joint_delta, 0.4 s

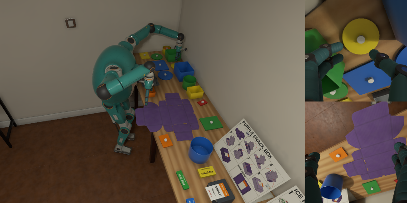R joints 106 109 -66 120 121 -106 -50, 301 -378 302, 0 0 -100, 0 100 0, 126, tips 0 -75 146, 12 74 147, -12 74 147. L joints 77 86 -71 83 99 -83 94, 477 479 95, 0 0 -100, -17 -98 0, 46, tips 0 32 146, 12 -31 146, -12 -31 146. Torso joints 476. Base. Camera 423 -1399 1241, -6 72 -69, 99 14 5

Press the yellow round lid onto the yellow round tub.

R499500499500500501500500 L498480499501492510556499t500500500i500500500m500500500 B500500500
